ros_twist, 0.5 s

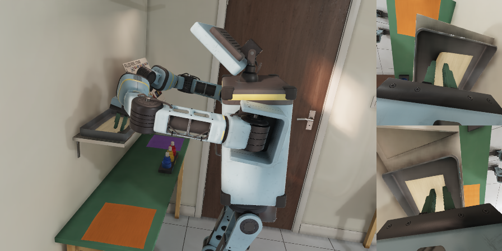R 516 -170 396, 27 -1 -96, -96 1 -27, 18. L 521 18 396, 26 -1 -96, 96 0 26, 18. Base. Camera 128 1070 804, 9 -94 -33, -99 -12 9

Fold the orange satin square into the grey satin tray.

right_twist: {linear: {x: -0.017, y: 0.000, z: 0.072}, angular: {x: 0.00, y: -0.14, z: 0.00}}
right_gripper: {position: 0.018}
left_twist: {linear: {x: -0.016, y: 0.000, z: 0.075}, angular: {x: 0.00, y: -0.13, z: 0.00}}
left_gripper: {position: 0.018}
cmd_vel: {linear: {x: 0.000, y: 0.000}, angular: {z: 0.000}}
